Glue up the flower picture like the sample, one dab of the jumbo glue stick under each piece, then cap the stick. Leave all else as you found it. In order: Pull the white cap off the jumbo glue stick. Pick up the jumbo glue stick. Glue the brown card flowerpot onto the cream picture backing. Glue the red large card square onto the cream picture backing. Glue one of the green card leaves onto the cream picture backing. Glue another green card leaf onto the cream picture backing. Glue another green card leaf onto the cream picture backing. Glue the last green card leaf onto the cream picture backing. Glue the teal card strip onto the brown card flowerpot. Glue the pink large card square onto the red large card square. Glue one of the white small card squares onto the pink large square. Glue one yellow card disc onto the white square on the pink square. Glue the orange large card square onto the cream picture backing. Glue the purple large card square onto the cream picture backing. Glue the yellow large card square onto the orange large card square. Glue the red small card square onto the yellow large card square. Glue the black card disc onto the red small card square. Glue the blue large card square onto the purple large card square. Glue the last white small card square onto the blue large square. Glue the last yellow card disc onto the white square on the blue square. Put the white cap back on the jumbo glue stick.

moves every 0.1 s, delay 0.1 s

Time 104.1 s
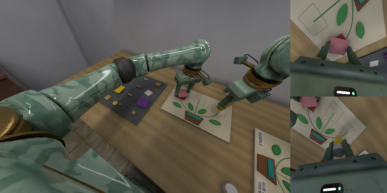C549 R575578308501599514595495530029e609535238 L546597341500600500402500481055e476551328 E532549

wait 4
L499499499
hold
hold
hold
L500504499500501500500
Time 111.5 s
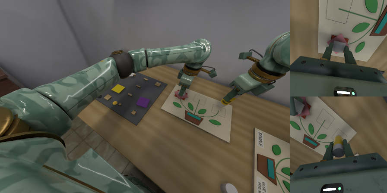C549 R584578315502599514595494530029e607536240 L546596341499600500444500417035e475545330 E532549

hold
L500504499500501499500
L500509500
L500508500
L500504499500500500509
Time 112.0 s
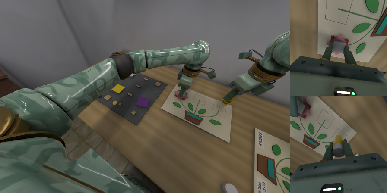C549 R584578315502599514595494530029e607536240 L546598341500600500444500417035e475547329 E532549

R500499499 L500501499
hold
hold
L500493499
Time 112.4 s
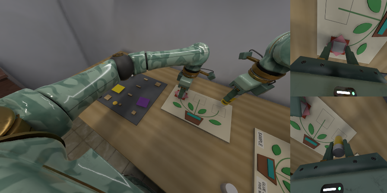C549 R584578315502599514595494530029e607536240 L546599341500600500444500417044e475547329 E532549

L499486499
L492482498
L482483497500499500492
L469486495500498500500
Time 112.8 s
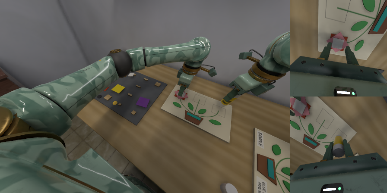C549 R584578315502599514595494530029e607536240 L543592341500600500444500417044e471544332 E532549

L457489493500498500500
L450493492500498501500
L448496492499498501500
L447498491499498500500
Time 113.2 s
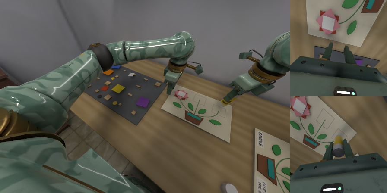C549 R584578315502599514595494530029e607536240 L526589338500600501446501416036e457542336 E532549

R498499500 L448499491499498500500
R493499503 L448500491499498501500
R485499508 L448500492499498501500
R473499516 L447500492500498501500
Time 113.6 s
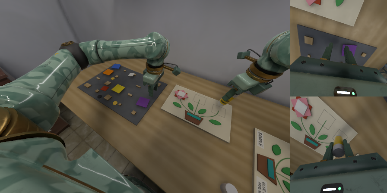C549 R581578317502599514595494530029e605536243 L501589335501600500449501414036e428541337 E532549

R463499523 L447501491500498501500
R458500525 L448502491499498501500
R456501526 L448504492499498500500
R456502526 L448506492499498500500
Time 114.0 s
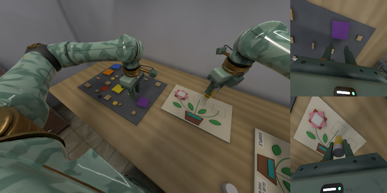C549 R564578328502599513595494530029e593534255 L478590332501600500452501412036e406540329 E532549

R457504525 L449508492500498501500
R464505522 L458509493500498501500
R472505517 L467509494
R482503510 L479507496500499500500
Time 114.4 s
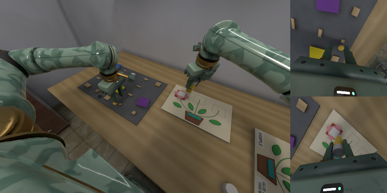C549 R548581338502599513595494530029e578534265 L460594329501600500454500411036e388539317 E532549

R491502505 L489504498500499500500
hold
hold
hold
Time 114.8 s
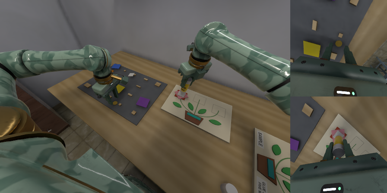C549 R546581339502599514595494530029e575535266 L457595329501600500455500411036e386539314 E532549

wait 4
L500503499
R500500500 L500507499
R500504500 L500509499
R500507499 L500510499500499500500
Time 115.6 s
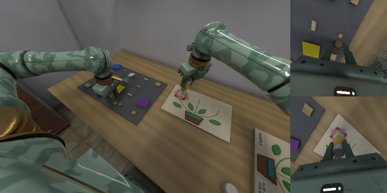C549 R546582339502599514595494530029e575535266 L457597328501600500455500411036e386539315 E532549

R500509499 L500509499
R500508500 L500507500
R500505500 L500504500
hold
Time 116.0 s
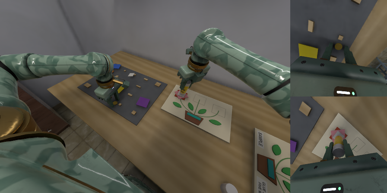C549 R546585339502599514595494530029e575537266 L457601328501600500455500410036e386540315 E532549

hold
L500500500500500501485
hold
L500500500500500500500
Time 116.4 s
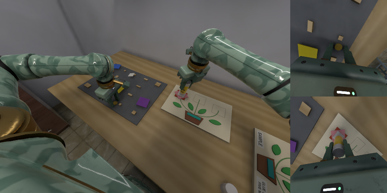C549 R546585340502599514595494530029e575537266 L457601329500600500455500411023e387540315 E532549

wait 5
L501501500
hold
hold
R500495500 L500494500
R501488499 L502486500
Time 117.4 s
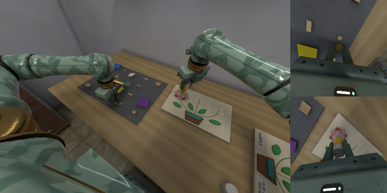C549 R546585339502599514595494530029e575537266 L457601329500600500455500411023e387540316 E532549

R506485495 L508480501
R515487489 L517479502500499500500
R529491482 L532482504500498500500
R539494476 L544486506500498500500
